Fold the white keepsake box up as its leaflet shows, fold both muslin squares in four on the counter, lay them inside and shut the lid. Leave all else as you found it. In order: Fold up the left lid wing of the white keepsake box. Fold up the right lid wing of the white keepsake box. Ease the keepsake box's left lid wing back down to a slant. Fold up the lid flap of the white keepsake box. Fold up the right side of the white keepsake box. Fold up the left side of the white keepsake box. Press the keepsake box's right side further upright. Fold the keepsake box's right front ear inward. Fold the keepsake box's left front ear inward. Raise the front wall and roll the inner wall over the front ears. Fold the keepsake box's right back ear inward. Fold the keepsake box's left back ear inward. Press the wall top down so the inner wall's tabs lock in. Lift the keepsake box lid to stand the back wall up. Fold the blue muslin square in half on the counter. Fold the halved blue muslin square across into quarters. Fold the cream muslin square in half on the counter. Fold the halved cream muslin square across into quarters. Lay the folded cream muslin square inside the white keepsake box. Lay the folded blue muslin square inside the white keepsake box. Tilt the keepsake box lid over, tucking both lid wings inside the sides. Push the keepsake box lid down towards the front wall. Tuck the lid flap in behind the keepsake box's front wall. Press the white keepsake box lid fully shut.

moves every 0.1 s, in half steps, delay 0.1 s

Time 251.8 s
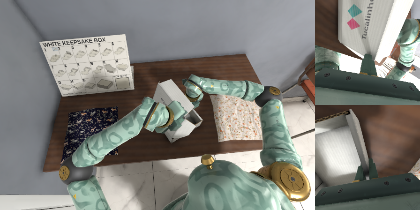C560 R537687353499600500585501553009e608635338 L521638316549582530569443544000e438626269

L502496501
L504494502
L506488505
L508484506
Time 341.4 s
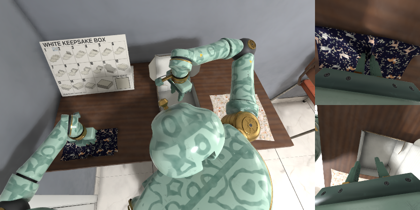C560 R520652352500600500444500583042e584612380 L415690309500600500599500510014e400625239

L500500500500500500506
hold
hold
hold
L501500498500500500506
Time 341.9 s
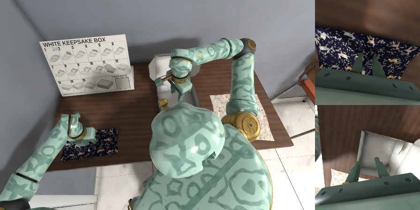C560 R520652352500600500444500583042e584612380 L415690309501600500599499511026e400625239

hold
L500502500500500500506
hold
L500500500
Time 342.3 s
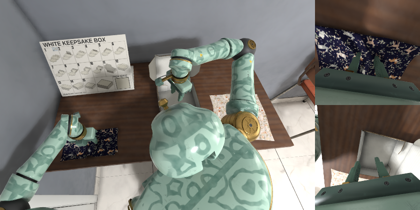C560 R520652352500600500444500583042e584612380 L415690309501600500599499511038e400625239

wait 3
L503490499
L505482498500500500503
L512474499
L522472500
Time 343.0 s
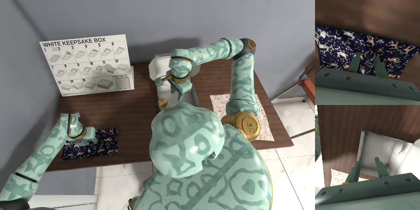C560 R520652352500600500444500583042e584612380 L415688309501600500599499510041e400624239

L534474499
L543480499
L547486499
L549490500500500500503
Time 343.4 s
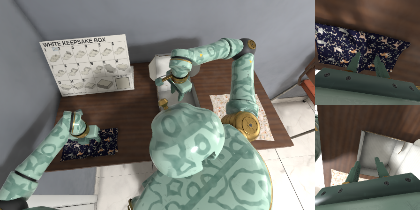C560 R520652352500600500444500583042e584612380 L421683309500600500599500511041e401621240

L549494500
L550500498
L550506498500500500500
L547508499
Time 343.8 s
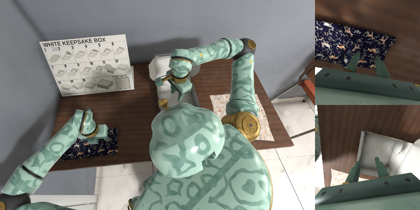C560 R520652352500600500444500583042e584612380 L432682309500600500599500511044e401621244

L538506499
L528504498
L516502499
hold
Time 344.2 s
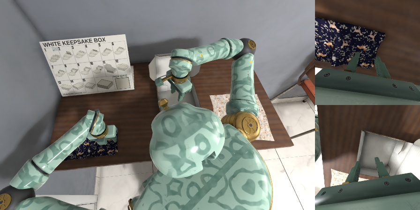C560 R520652352500600500444500583042e584612380 L440684309500600500599500511044e402622248

hold
hold
hold
L499504497500502500500
L500510496499502502503
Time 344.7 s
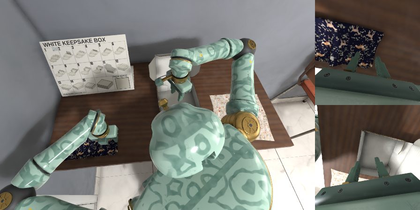C560 R520652352500600500444500583042e584612380 L441684309500600500599500511044e402622248

L498512495501502503500
L498512495501504503505
L498512495
L500512496499502502506
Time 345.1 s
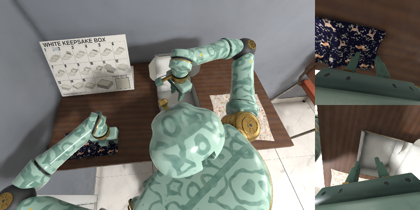C560 R520652352500600500444500583042e584612380 L440687308499600500600501508045e402623248

L500510496499502502500
L500510496500504500500
hold
L499502497
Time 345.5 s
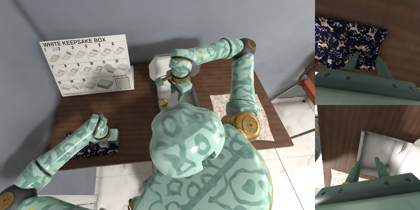C560 R520652352500600500444500583042e584612380 L440689308498600500600502506050e402624248

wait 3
L500500500
L500502500
L501504498
L501504498
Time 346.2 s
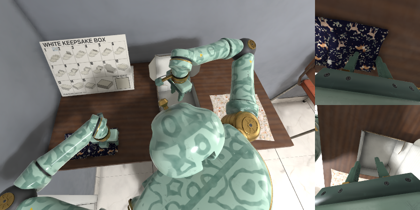C560 R520652352500600500444500583042e584612380 L440690308498600500600502506050e402625247

L501504498
L501504498
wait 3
L498504499499500502500
L498504499499500502496
L496504498
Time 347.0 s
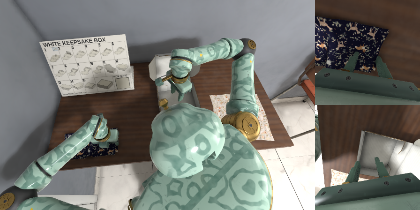C560 R520652352500600500444500583042e584612380 L440690308498600500600502506050e402625247

L494504499501500503492
L494504499
L495504497499500502495
L495504497
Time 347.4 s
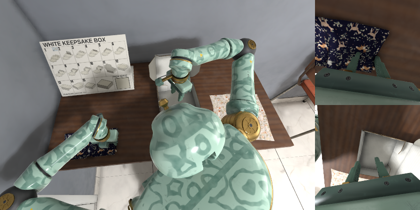C560 R520652352500600500444500583042e584612380 L439690308498600500600502506038e402625247

L494504499499500502496
L494504499
L494504499501500503496
hold
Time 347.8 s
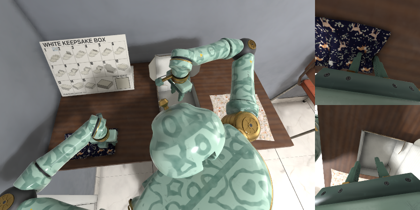C560 R520652352500600500444500583042e584612380 L438690308497600500600503506030e402625247

L495504497499500502495
L495504497498500504500
L494504499
hold
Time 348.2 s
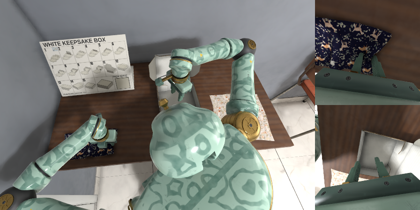C560 R520652352500600500444500583042e584612380 L437690307496600500600504506026e402625246

hold
L498504499500498500496
hold
hold
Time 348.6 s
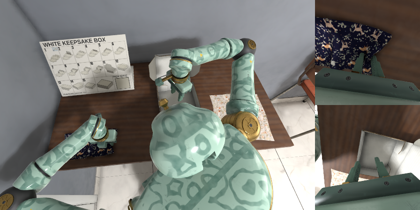C560 R520652352500600500444500583042e584612380 L437690308496600500600504506022e402624247

hold
L496504498501500503500
L496504498500500504496
L495504497
L495504497500500504496
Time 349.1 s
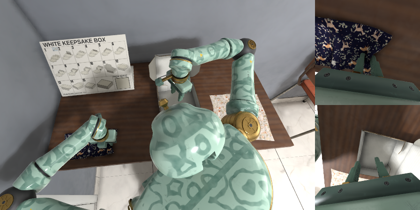C560 R520652352500600500444500583042e584612380 L437690307495600500600505506018e402624246

L494504499
L496504500499500502496
L494506499
hold
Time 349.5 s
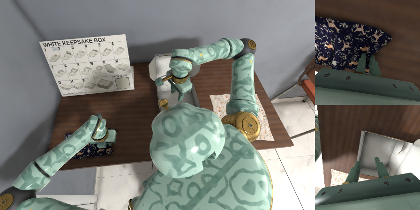C560 R520652352500600500444500583042e584612380 L436690307493600500600507506012e402624247

L495504497499500502496
L495506497499500502496
hold
L498506499500500500495
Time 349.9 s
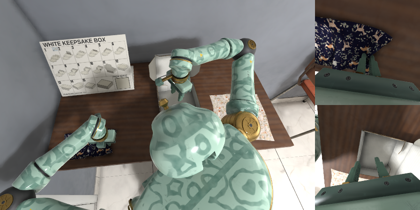C560 R520652352500600500444500583042e584612380 L435690307493600500600507506010e402624246

L498506499500500500495
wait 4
L501500498
L505494498
L513488500501500498500
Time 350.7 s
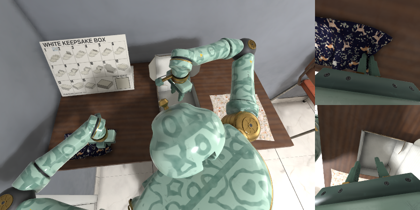C560 R520652352500600500444500583042e584612380 L435690307493600500600507506008e402624246

L522482500
L527484500499500497500
L529488501
L530492502
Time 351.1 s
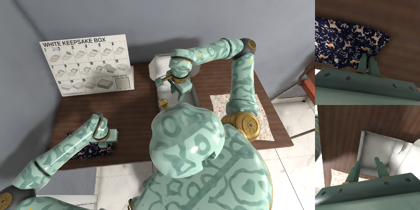C560 R520652352500600500444500583042e584612380 L439687307494600500600506506008e402623248

L532494503
L533496501
L531496500
L531494500
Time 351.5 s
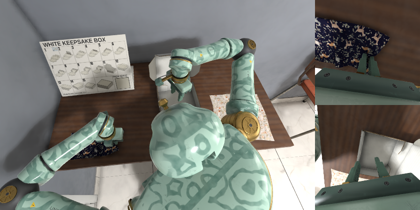C560 R520652352500600500444500583042e584612380 L446686308495600499600505506008e404622252

L530492502
L532490503
L530488502
L527486500
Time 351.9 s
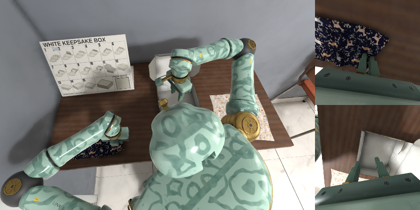C560 R520652352500600500444500583042e584612380 L452685308495600499600505506008e405622257

L522486500501500498500
L514482498
L505476498499500497500
L498472499500500496500
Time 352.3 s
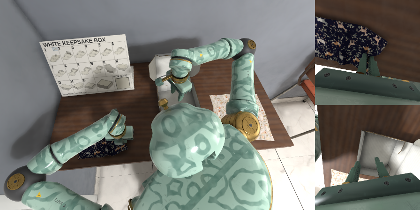C560 R520652352500600500444500583042e584612380 L457682309496600500600504506008e406621259

L494472499501500494500
L489472499
L486474497500500496500
L484476496500500496500
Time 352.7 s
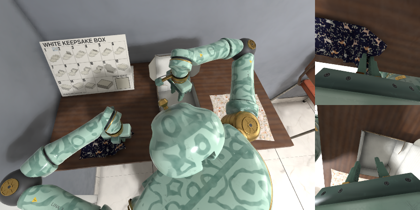C560 R520652352500600500444500583042e584612380 L456676309499600500600501506008e406618257

L481478497500500496500
L477480497501500494500
L477482497501500494500
L475484497500500496500
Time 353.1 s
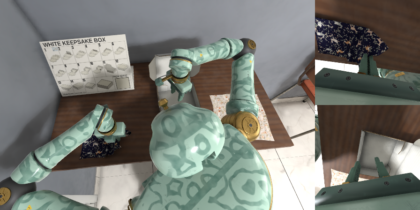C560 R520652352500600500444500583042e584612380 L452671308503600500600497506003e404617252

L475486497500500496500
L473490496501500494500
L472494497501500494500
L470496497500500496500
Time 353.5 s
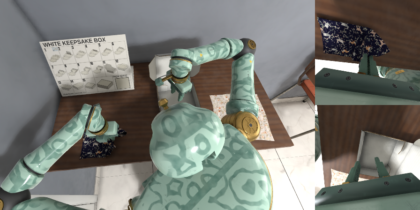C560 R520652352500600500444500583042e584612380 L446668307507600501600493506003e403617246

L470500497498500495500
L470502497500500496500
L470502497500498496500
L477500497500500496500
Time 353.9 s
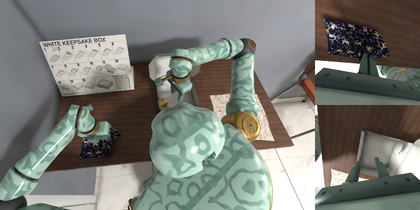C560 R520652352500600500444500583042e584612380 L440668307511599501599489506003e402618241

L483500498
L492500498501500498500
hold
hold
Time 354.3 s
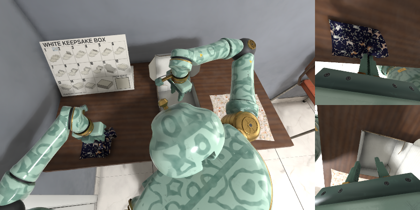C560 R520652352500600500444500583042e584612380 L436669307514599501599486506003e401619239

hold
hold
hold
L496500498500498500500
L490502497499494497500
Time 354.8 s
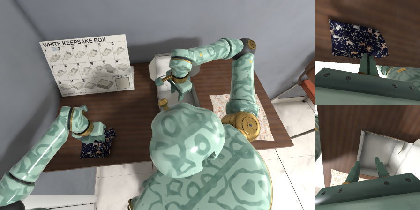C560 R520652352500600500444500583042e584612380 L436669307514599501599486506003e401619239

L482504496500490496500
L477504493500488496500
L475504492498488495500
L474504494498488495500
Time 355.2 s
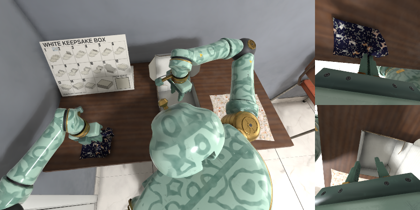C560 R520652352500600500444500583042e584612380 L432670306516599502598484512003e400620236

L476504495498488495500
L476506495498488495500
L476508495498488495500
L476508495498488495500
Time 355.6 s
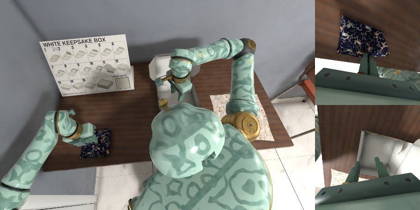C560 R520652352500600500444500583042e584612380 L427671305521598502596480521003e400622233

L479510494499486493500
L479512494497486492500
L479512494498488490500
L479512494498488490500
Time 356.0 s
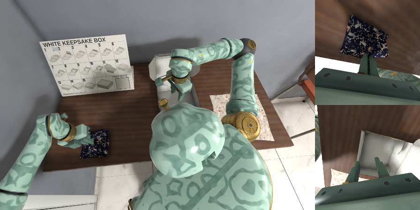C560 R520652352500600500444500583042e584612380 L422673304525597503592475531003e400624230

L480514495497490492500
L482516496497492492500
L486518497500492491500
L487520496500494491500
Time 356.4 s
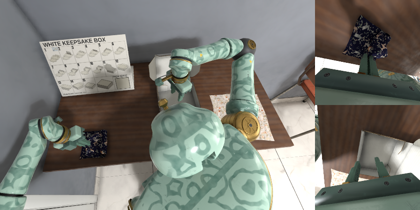C560 R520652352500600500444500583042e584612380 L417676303532595503587469538003e399626228

L490518497499496493500
L492512498500498496500
hold
hold
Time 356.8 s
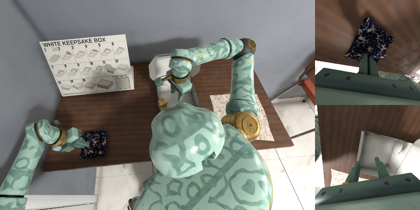C560 R520652352500600500444500583042e584612380 L415680302537593504584465540003e399629227

hold
L500502500502502501500
L498504499502504501500
L498504499501506503500
